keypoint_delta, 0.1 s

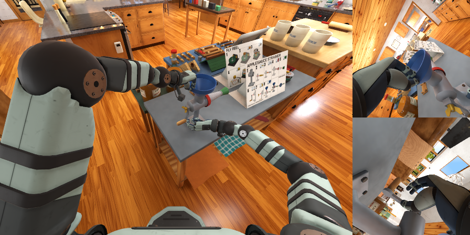R 87 565 451, -50 27 82, -86 -3 -51, 26, tips 12 20 104, 20 59 105, 5 59 105, -8 34 55. L 72 373 488, 28 91 31, -70 41 -59, 0, tips 13 -31 104, 20 -41 105, 4 -42 105, -8 -36 47. Base. Head 0 50. Camera 678, 0 77 64, 100 0 0

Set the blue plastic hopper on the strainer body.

R500500500504500502496500498t500499500i500500500m500500500r500500500 L500503499t501482493i499506498m501507496r500500500 B500500500
